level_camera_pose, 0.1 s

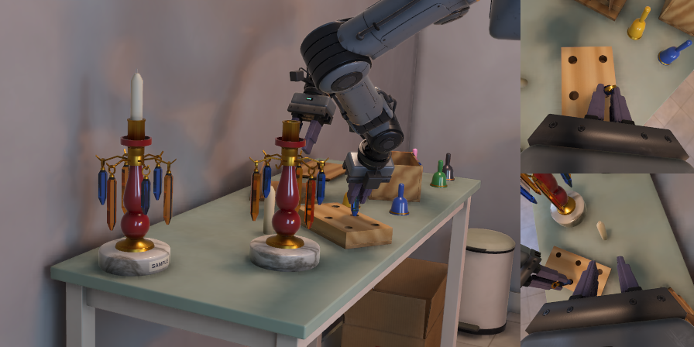R 101 342 1853, -31 83 -47, -84 0 54, 36. L 232 435 1782, -13 80 59, 97 0 23, 15. Base. Camera 518, 1 22 98, 100 -4 0
R525586713469583453416500554036 L558609696487580559597500523015 B500500500

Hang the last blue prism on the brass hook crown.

L558602692488580559598500520011
